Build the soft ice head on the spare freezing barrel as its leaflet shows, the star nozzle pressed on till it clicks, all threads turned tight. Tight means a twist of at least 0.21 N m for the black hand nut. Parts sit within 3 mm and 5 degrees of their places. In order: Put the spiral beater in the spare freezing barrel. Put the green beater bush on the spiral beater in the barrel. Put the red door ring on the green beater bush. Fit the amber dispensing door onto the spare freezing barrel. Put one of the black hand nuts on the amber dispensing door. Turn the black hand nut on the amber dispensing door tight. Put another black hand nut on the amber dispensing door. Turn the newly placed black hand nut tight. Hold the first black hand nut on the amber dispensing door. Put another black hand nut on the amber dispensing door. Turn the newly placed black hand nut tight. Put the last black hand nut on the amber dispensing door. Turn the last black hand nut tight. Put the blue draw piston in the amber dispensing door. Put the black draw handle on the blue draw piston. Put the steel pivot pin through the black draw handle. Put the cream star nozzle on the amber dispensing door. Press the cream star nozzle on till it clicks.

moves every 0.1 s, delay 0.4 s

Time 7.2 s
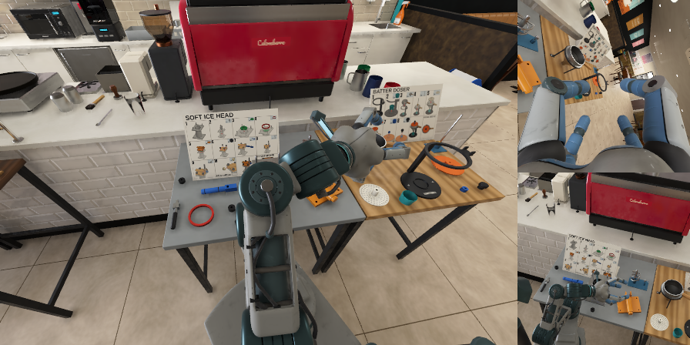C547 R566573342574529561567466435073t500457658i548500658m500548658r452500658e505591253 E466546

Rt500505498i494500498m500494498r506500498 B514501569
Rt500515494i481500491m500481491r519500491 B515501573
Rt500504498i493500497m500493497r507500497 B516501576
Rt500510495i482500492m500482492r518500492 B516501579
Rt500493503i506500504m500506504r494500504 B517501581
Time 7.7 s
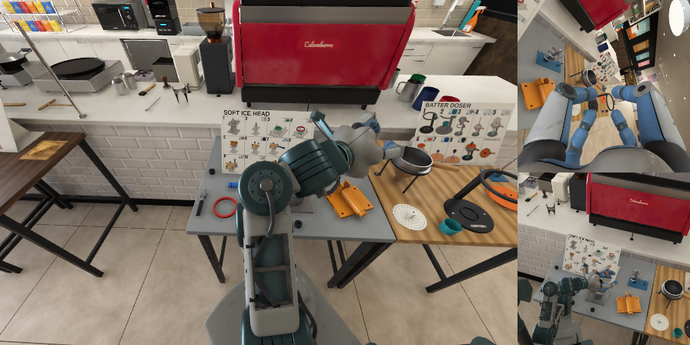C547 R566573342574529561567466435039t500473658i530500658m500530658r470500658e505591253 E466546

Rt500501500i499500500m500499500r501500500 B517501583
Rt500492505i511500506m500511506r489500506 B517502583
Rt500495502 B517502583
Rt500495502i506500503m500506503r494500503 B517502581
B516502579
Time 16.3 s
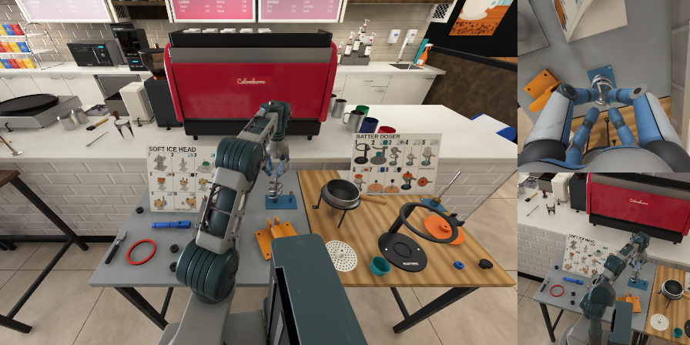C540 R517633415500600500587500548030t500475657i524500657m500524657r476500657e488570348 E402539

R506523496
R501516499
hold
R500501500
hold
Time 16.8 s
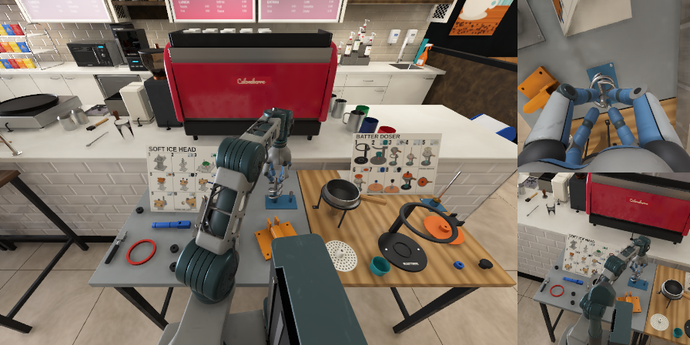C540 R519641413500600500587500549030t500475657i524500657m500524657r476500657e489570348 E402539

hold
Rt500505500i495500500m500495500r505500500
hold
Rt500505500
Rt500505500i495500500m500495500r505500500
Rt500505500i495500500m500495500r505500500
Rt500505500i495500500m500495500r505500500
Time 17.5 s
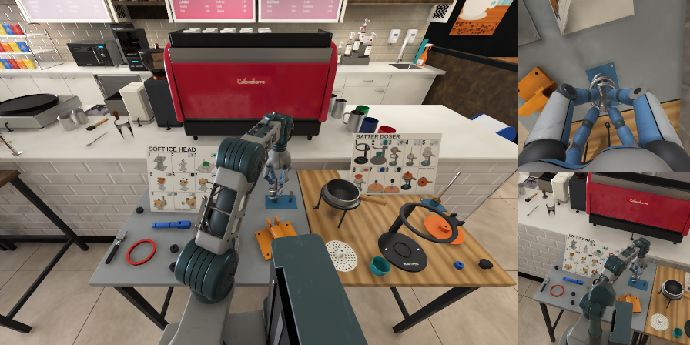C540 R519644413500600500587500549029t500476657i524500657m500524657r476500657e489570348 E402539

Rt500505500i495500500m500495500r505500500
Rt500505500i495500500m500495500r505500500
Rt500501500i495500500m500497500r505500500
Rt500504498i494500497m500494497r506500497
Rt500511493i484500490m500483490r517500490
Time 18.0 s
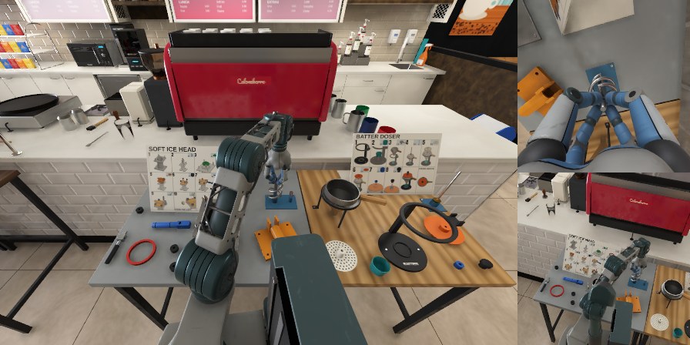C540 R519644413500600500587500549013t500484657i516500657m500516657r484500657e489570348 E402539

Rt500518489i474500482m500473482r526500482
Rt500519488i472500480m500471480r528500480
Rm500472481
Ri473500481
hold
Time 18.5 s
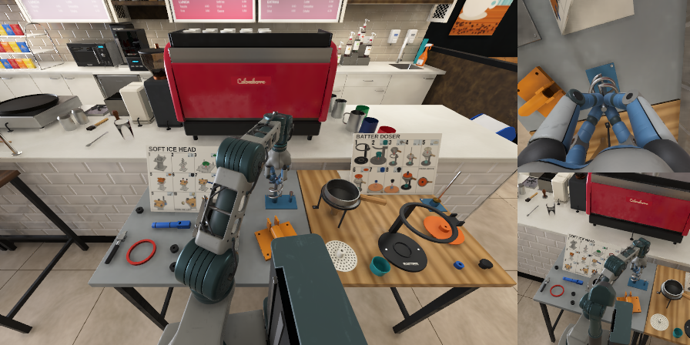C540 R519644413500600500587500549007t500488657i513500657m500513657r487500658e489570348 E402539

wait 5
R500483499
R498468498501500500500
R490457494508502497500
R479454489515503494500
R465453481517503493500
R458456475515503494500e457469439
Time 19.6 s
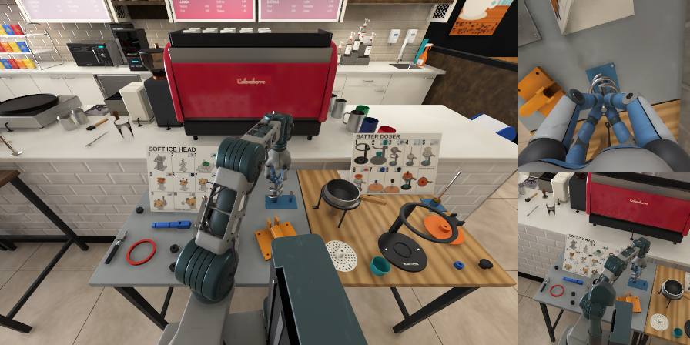C540 R519642413500600500587500549006t500488657i512500657m500513657r488500657e489570347 E402539

R456461472512503497500e462479441
R455463470509502499500
R454465467505501501500
R455467465501501502500
R457470463497500504500
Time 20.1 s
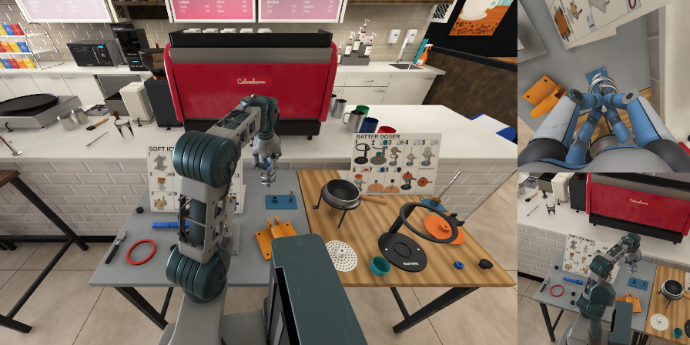C540 R507619406510597523588481543006t500488656i512500657m500513657r488500657e473555325 E402539

R457473460494499504500
R459478458491496504500
R461483456488493505500
R468493459485493504500
R475504464483495503500
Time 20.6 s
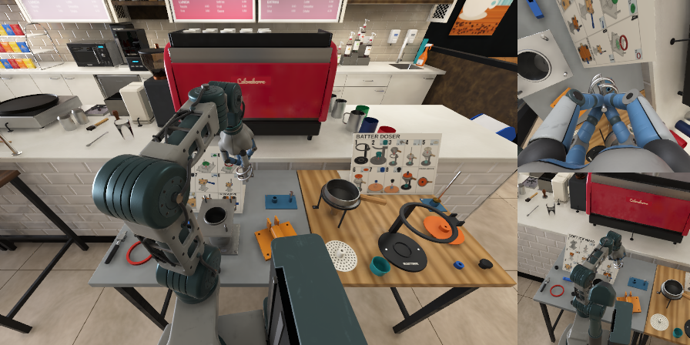C540 R483601389509595531590479539006t500488656i512500657m500513657r488500657e458552300 E402539

R480513476485498502500
R490518486488501501500t500517490m500472480
R497512494492501501500
R498504498
hold
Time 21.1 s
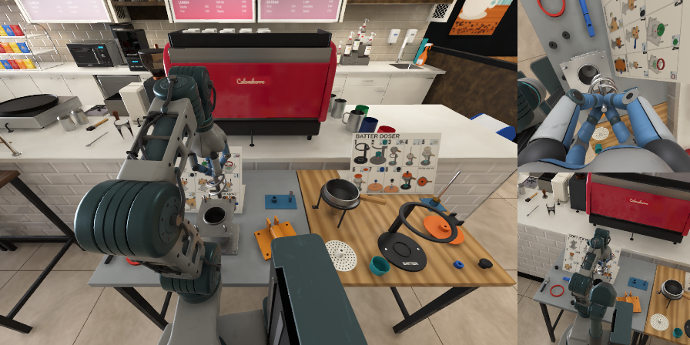C540 R464596367501599511587493550006t500488656i512500657m500513657r488500657e460553291 E402539

hold
hold
hold
hold
R500500500
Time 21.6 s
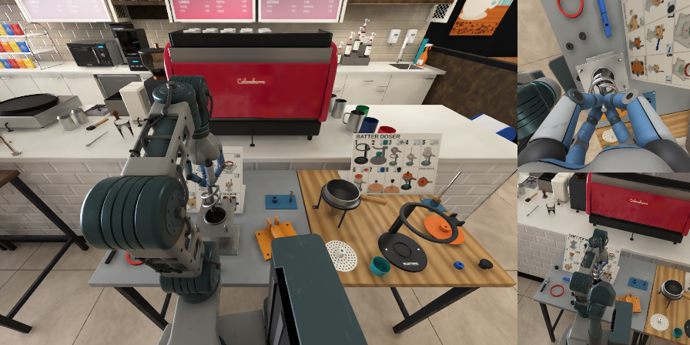C540 R461601363500600500587500549005t500488657i512500657m500513657r488500657e460553293 E402539

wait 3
R501503499
R501507498501500499500e503501495
R501513498e502502494
R501518499e498501496
R500523500e495501497
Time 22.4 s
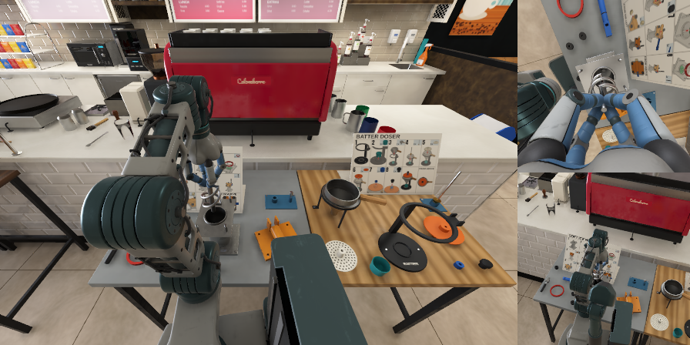C540 R461601363500600500587500549005t500488657i512500657m500513657r488500657e460553293 E402539

R500534500e496501496
R500544500e498500498
R501548500e499499500
R500548500e500499503
R499544499
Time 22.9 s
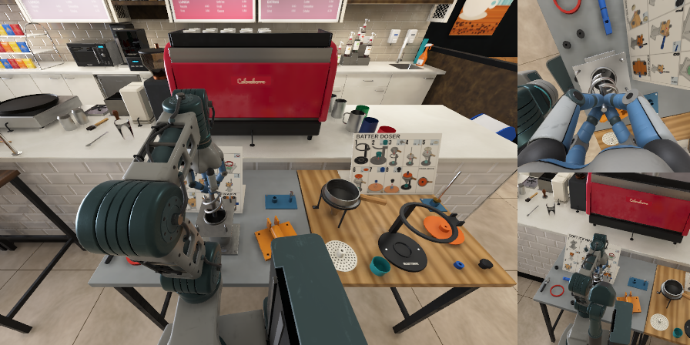C540 R462609363500600500587500549005t500488657i512500657m500513657r488500657e460553291 E402539

R500538499
R501529499
R500520500
R500510499
hold
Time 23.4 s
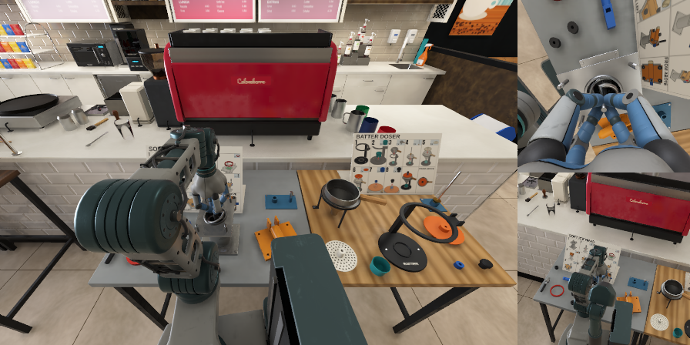C540 R462634363500600500587500549005t500488657i512500657m500513657r488500657e459553292 E402539

hold
Rt500512494i480500488m500479488r520500488
Rt500503498i494500497m500494497r506500497
Rt500499500i501500500m500501500r499500500
Rt500497500i503500500m500503500r496500500
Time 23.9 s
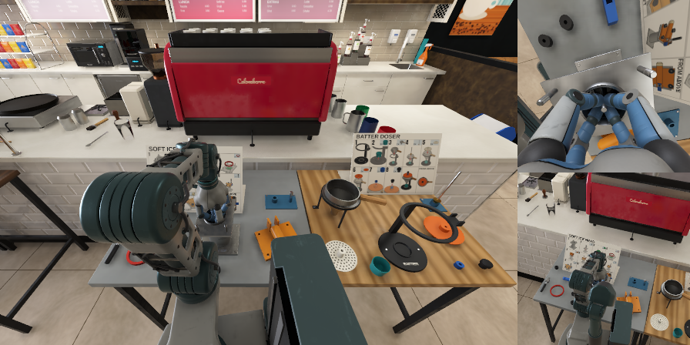C540 R462643363501600501587499549006t500488657i512500657m500513657r488500657e459552295 E402539

Rt500496500i504500500m500505500r495500500
Ri503500499r495500500
Rt500497500
Rt500497500i502500499m500505500r494500501
Rt500497500i501500500m500505501r493500502
Rm500506501
Rt500497501r493500503
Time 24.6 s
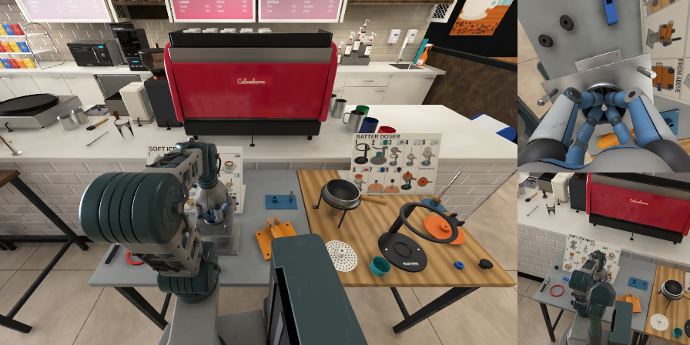C540 R462643363501600501587499549011t500485657i516500657m500515656r486500656e459552295 E402539

Rm500505502r493500503
Rm500505502r492500503
R501499499t500496501m500506502
R501485500t500493502i504500501m500508502r491500503
R500470498501496500500t500489501i510500501m500511502r487500502
R498461492506484500500t500489501i514500501m500511501r488500501
R496459487511472499500r491500499
R494460488512463498500i507500500e512516458
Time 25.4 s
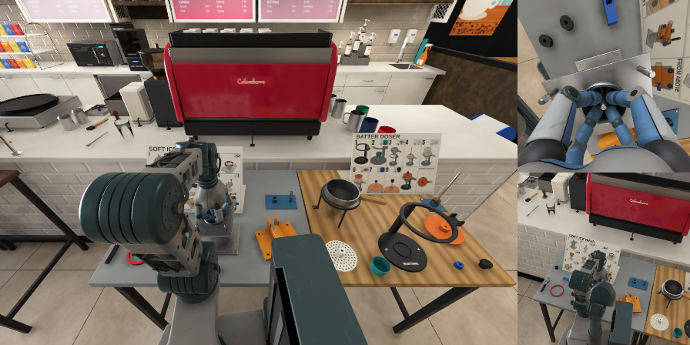C540 R462642363501600500587499549020t500480657i518500657m500519656r482500656e459552294 E402539

R493464492510459497500
R492468498508457495500
R490470502507457494500
R488474507506457493500
R489478511505457493500
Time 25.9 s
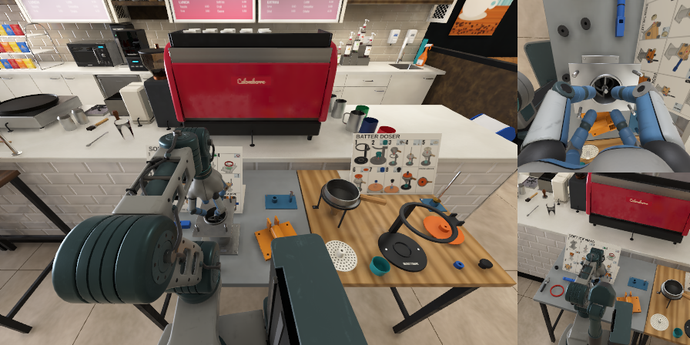C540 R460623359500599514564489576044t500468658i531500658m500531658r468500657e461558278 E402539

R488481514505458492500
R487483516505458492500
R484486519505458492500
R485488521505458492500
R485490522506458491500
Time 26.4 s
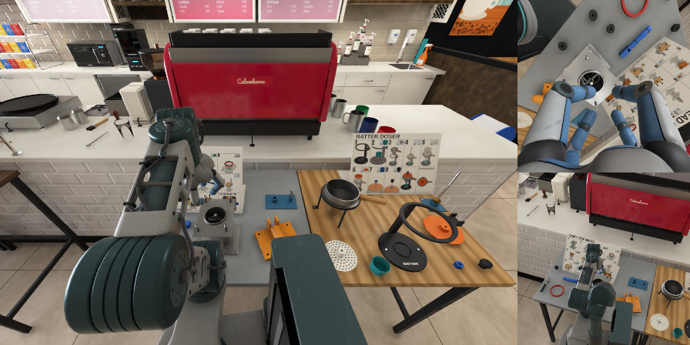C540 R455608361495597525489475596045t500468658i533500658m500532658r467500657e466559275 E402539

R484491522506458491500
R482493523506458491500
R483494525506459491500
R482495525507459490500
R481496525509459490500
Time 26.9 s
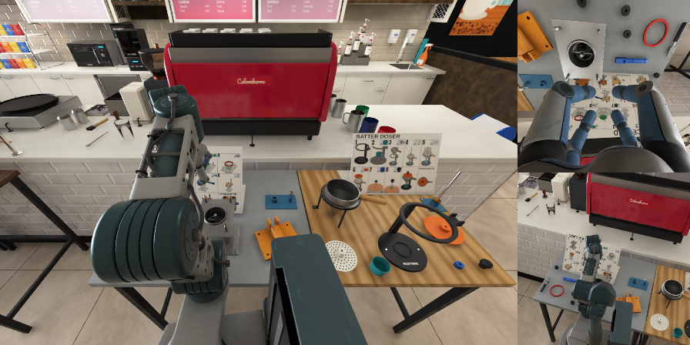C540 R447601371490596527422475557045t500468658i533500658m500532658r467500657e466555286 E402539

R481497525510459490500
R481497526511459490500
R480498527512460489500
R478498528513460489500
R477499528513460489500
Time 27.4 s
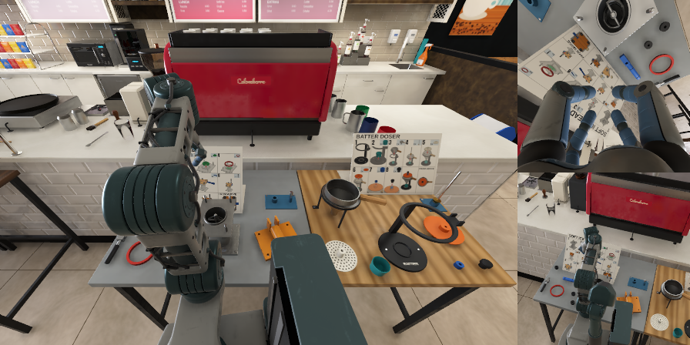C540 R437598386485594529404492475045t500468658i533500658m500532658r467500657e461552301 E402539

R477500529514460488500
R476501530514461488500
R474501530514461488500
R474502532515462488500
R473502533515464488500
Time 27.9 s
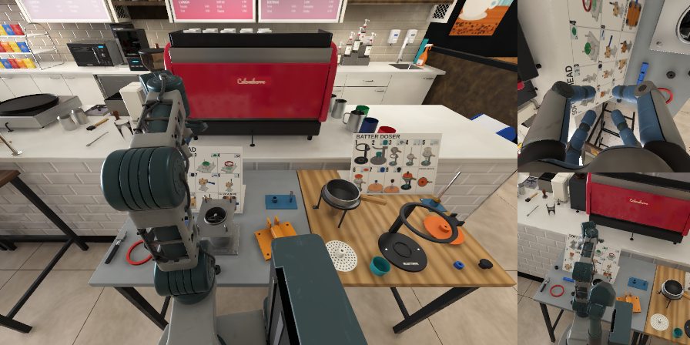C540 R426597399480592534442517421045t500468658i533500658m500532658r467500657e456552310 E402539

R473502531514467489500
R476503528512473491500
R483502521508486494500
R488500512505497496500e477505503
R489499510504502498500e468508500
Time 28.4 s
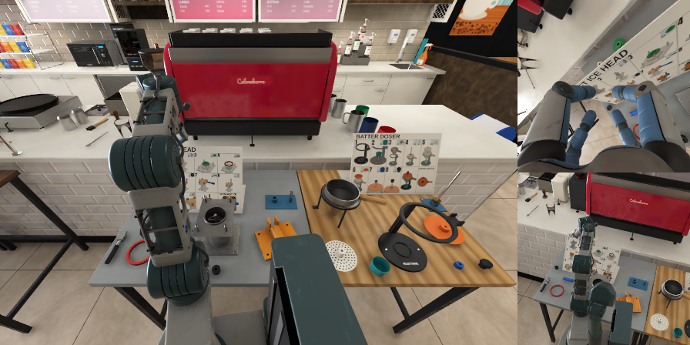C540 R411598418473587540519546413045t500468658i533500658m500532658r467500657e449555327 E402539

R489500510503502498500e464516503
R494501507503502497500e468519502
R500501501502502498500e481513498
hold
hold
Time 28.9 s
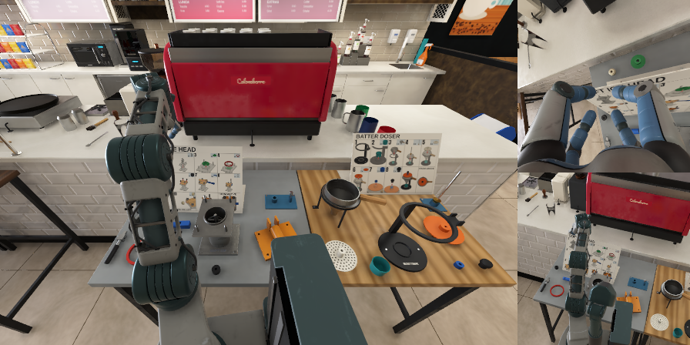C540 R404598426473585545538552424045t500468658i533500658m500532658r467500657e440559331 E402539

hold
hold
B505500501
B513500501
B522500501
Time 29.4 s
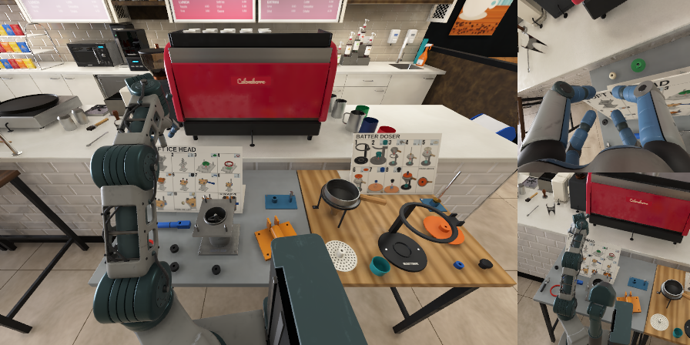C540 R402599428476585547538553424045t500468658i533500658m500532658r467500657e431564331 E402539

B530500502
B538500502
R499500500 B545500502
B551500503
B557500504
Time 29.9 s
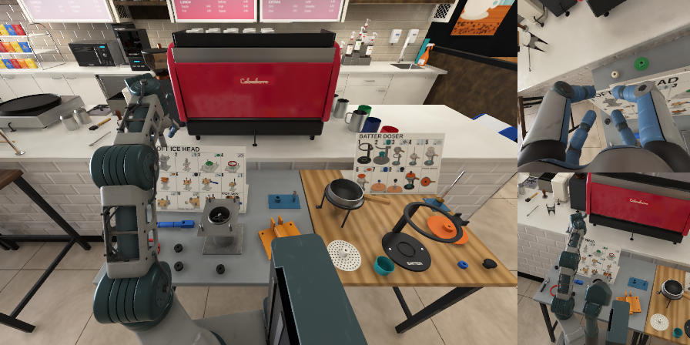C540 R402599428476585547538553424045t500468658i533500658m500532658r467500657e431564331 E402539

B562500504
B565500504
B567500504
B569500504
B570500504
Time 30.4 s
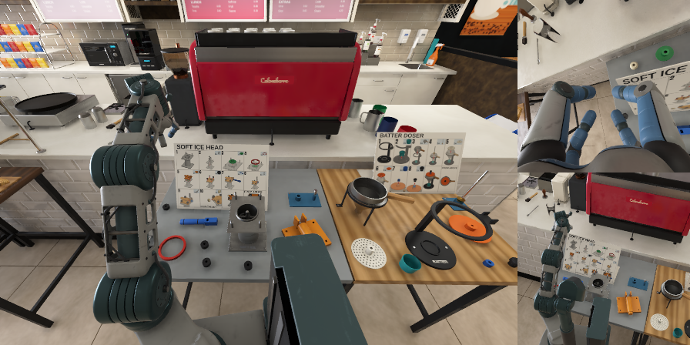C540 R402599428476585547538553424045t500468658i533500658m500532658r467500657e431564331 E402539

B569501505
B567501504
B564500502
B559500501
B554500503
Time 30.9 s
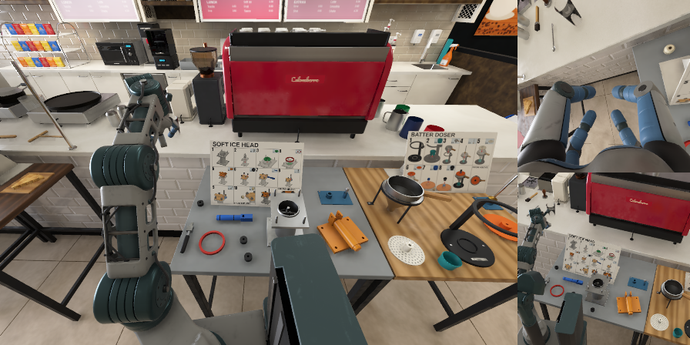C540 R402599428476585547538553424045t500468658i533500658m500532658r467500657e432564332 E402539

B549500503
B543500502
B535500502
B526500502
B518500501
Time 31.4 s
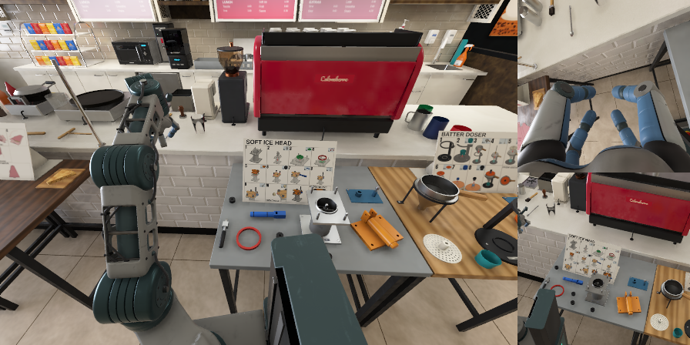C540 R402599428476585547538553424045t500468658i533500658m500532658r467500657e432564332 E402539

B510500500
B504500498
B502500494
B504500488
B508500481
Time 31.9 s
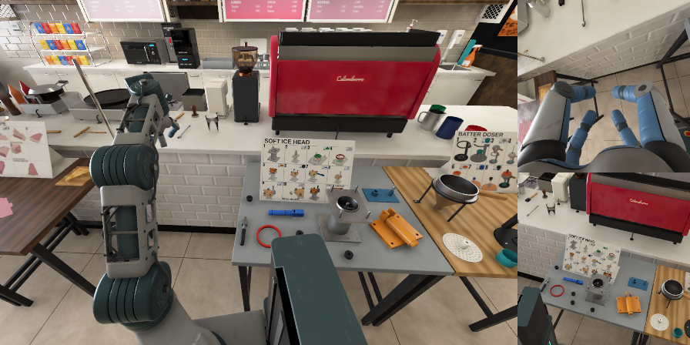C540 R402599428476585547538553424045t500468658i533500658m500532658r467500657e432564332 E402539

B511500475
R500500500 B513500469
R501500500 B516500463
R501500501 B519499458
B521499452
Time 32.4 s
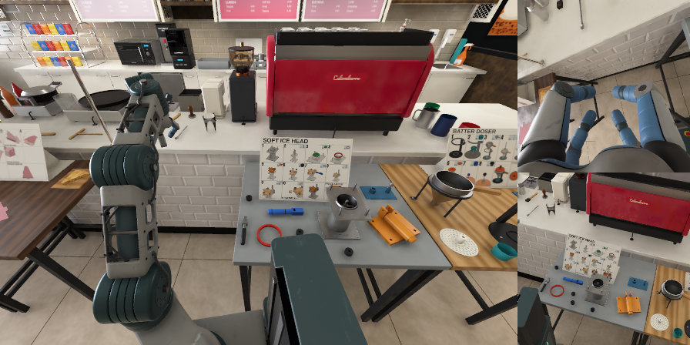C540 R402599428476585547538553424045t500468658i533500658m500532658r467500657e431564331 E402539

B523499448
R501500500 B525499444
B528498439
B530498434
B531498432
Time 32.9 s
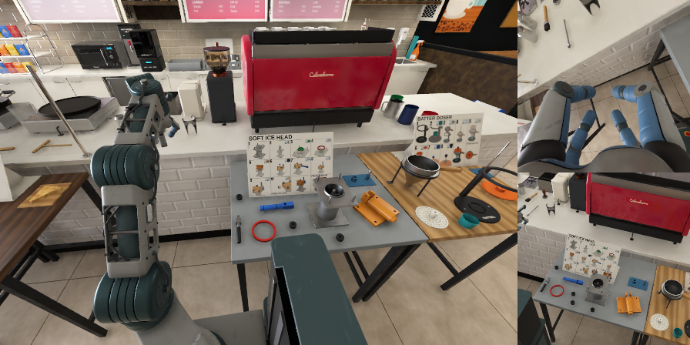C540 R403599428476585547538553424045t500468658i533500658m500532658r467500657e432564332 E402539

B532498429
B534498425
B535497422
R500500500 B536497419
B537497419
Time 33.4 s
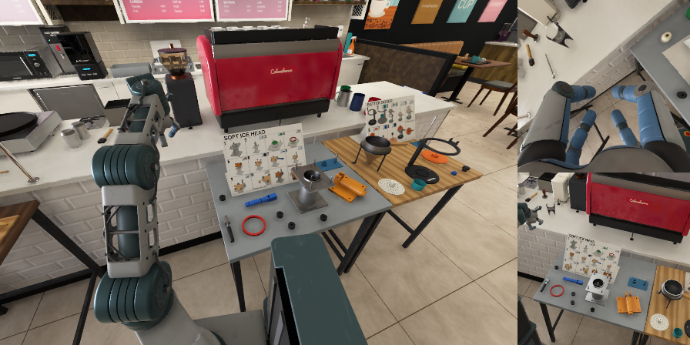C540 R403599428476585547538553424045t500468658i533500658m500532658r467500657e432564332 E402539

B537497419
B538497417
B538497416
B538497416
B537497417
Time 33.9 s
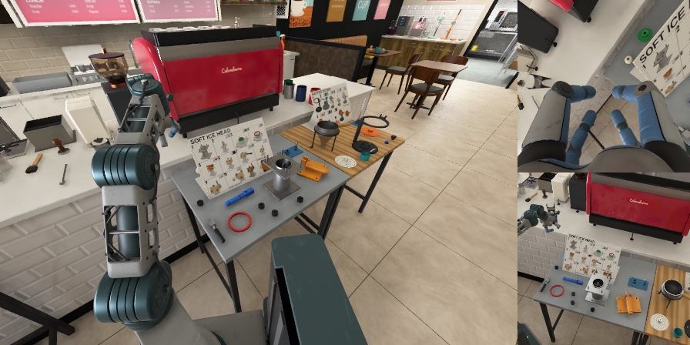C540 R403599428476585547538553424045t500468658i533500658m500532658r467500657e432564332 E402539

B537497419
B537497420
R500500500 B536497422
B534497424
B533497427
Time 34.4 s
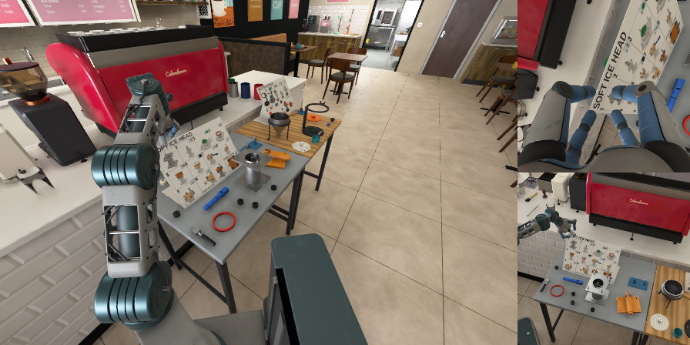C540 R403599428476585547538553424045t500468658i533500658m500532658r467500657e432564332 E402539

B532497431
B530497435
B528497439
B526498444
B524498449
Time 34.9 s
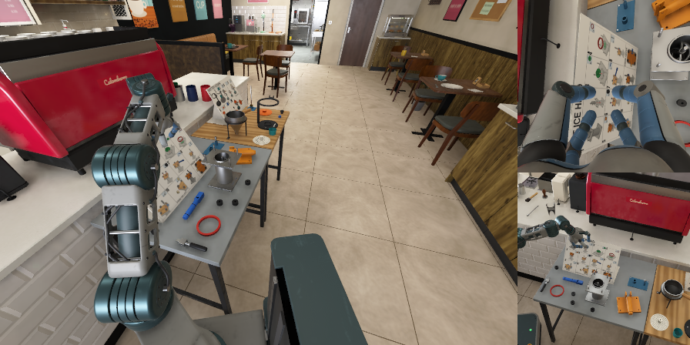C540 R403599428476585547538553424045t500468658i533500658m500532658r467500657e432564332 E402539

R498500499 B522498452
B520498456
B517498463
B514498469
B512499474
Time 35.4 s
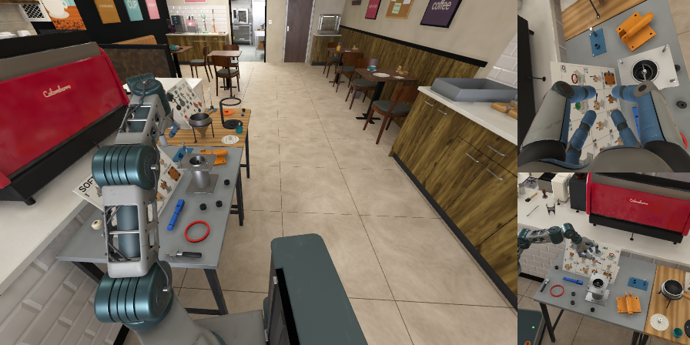C540 R403599428476585547538553424045t500468658i533500658m500532658r467500657e432564333 E402539

R500499500 B509499479
B506499485
R500500499 B504499490
R500500499 B503499495
B508499498
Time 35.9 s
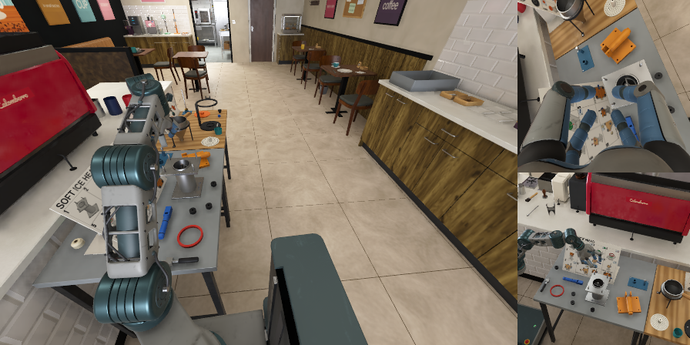C540 R403599428476585547538553424045t500468658i533500658m500532658r467500657e432564332 E402539

B520499499
B534499502
B545499508
B553500509
B558500510
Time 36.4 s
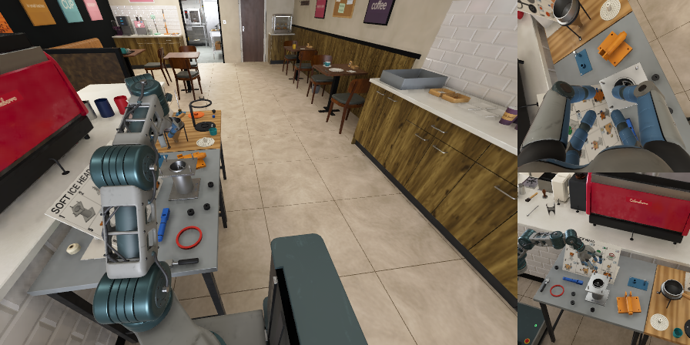C540 R402599428476585547538553424045t500468658i533500658m500532658r467500657e429564331 E402539

B562501509
B562501509
B559502507
B553502506
B545502504
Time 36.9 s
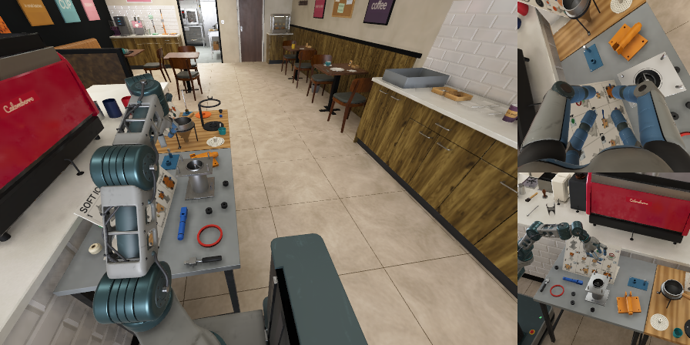C540 R402599428476585547538553424045t500468658i533500658m500532658r467500657e431564331 E402539

B534502502
B522502501
hold
hold
hold
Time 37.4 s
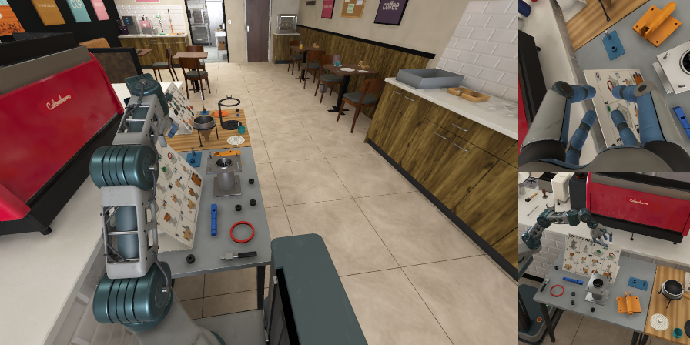C540 R403599428476585547538553424045t500468658i533500658m500532658r467500657e432564332 E402539

hold
hold
hold
hold
hold
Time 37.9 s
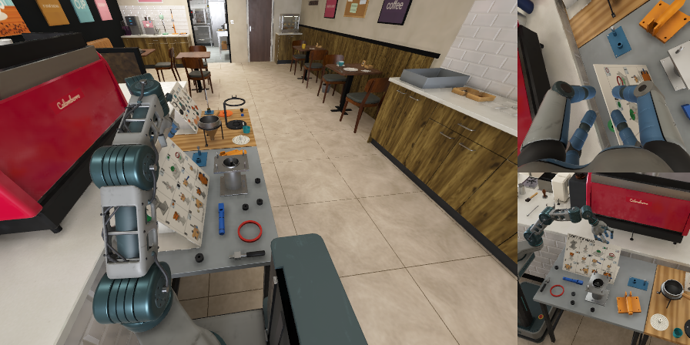C540 R403599428476585547538553424045t500468658i533500658m500532658r467500657e431564331 E402539

hold
R497501489496509504500 B500500500
R494503479492518509500
R490502471490526512500
R490502469487532514500
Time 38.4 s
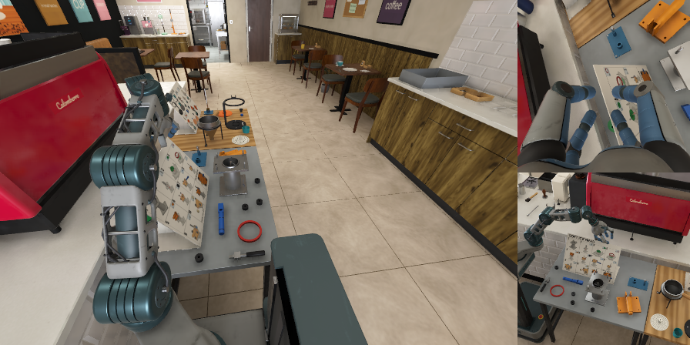C540 R402599428476585547538553424045t500468658i533500658m500532658r467500657e432564331 E402539

R488502469485535515500
R489501471485537515500
R489500473485538515500
R488500473485539514500
R488500476485539513500
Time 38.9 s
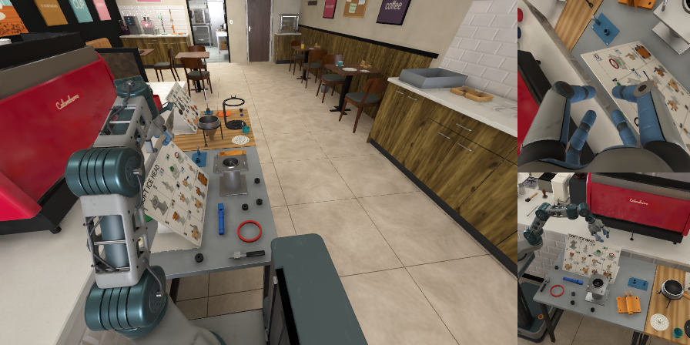C540 R399600417478587543499544410045t500468658i533500658m500532658r467500657e428560322 E402539

R488500477486539512500
R488501478486540511500
R486502478487541511500
R485504480488541510500
R484506482488541510500
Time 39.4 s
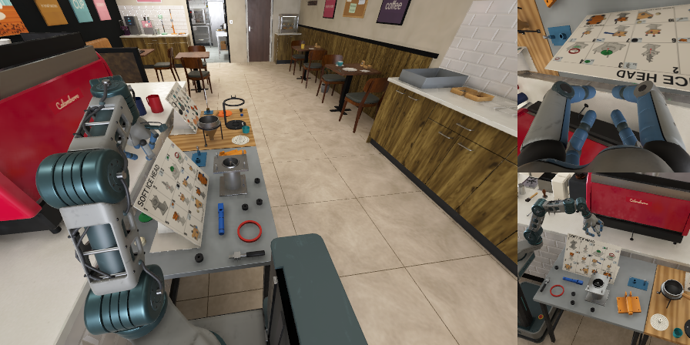C540 R393600402480592534431512429045t500468658i533500658m500532658r467500657e426556314 E402539

R483510485489541509500
R483516489490541508500
R480525494490540506500
R481534500490536504500
R488548503493522502500
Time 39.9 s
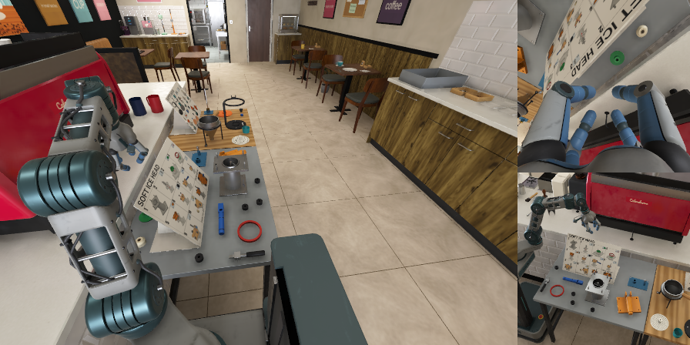C540 R385602391484595526401485496045t500468658i533500658m500532658r467500657e424555311 E402539

R496559502
R500563499
R500561499
R500552500
R501544500
